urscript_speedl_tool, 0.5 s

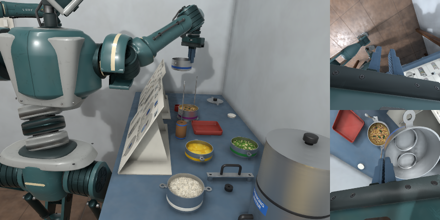R 148 204 1218, -1 100 0, -83 -1 56, 2. L -547 201 1201, 0 100 -1, 67 1 75, 18. Base. Camera 521, 2 38 93, 100 -5 0

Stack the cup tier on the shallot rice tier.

speedl(in_tool([0.044, 0.028, 0.036, -0.01, -0.01, 0.00]), a=5) # right
rq_move(254) # right
speedl(in_tool([0.000, 0.000, 0.000, 0.00, 0.00, 0.00]), a=5) # left
rq_move(214) # left
set_base([0.000, 0.000, 0.000])
